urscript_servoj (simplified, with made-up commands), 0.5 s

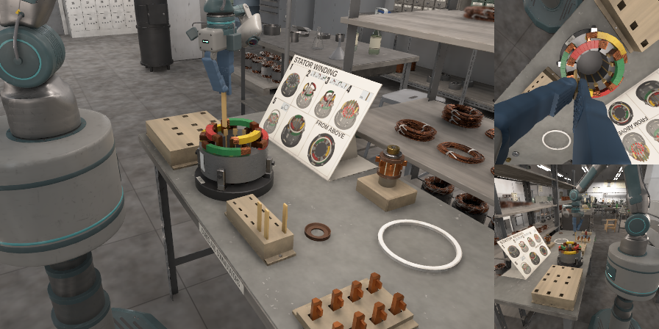R joints 38 13 123 0 44 41, 362 -262 282, 1 -1 -100, 98 18 1, 3. Torso joints 256. Base. Camera -292 -941 567, 65 60 -46, 68 -74 0
servoj([0.6719, 0.2197, 2.1452, 0.0039, 0.7617, 0.7147])
rq_move(247)
set_torso([0.256])
set_base([0.000, 0.000, 0.0000])

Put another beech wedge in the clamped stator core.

servoj([0.6595, 0.3134, 2.2029, 0.0177, 0.6090, 0.7081])
rq_move(255)
set_base([0.000, 0.000, 0.0002])
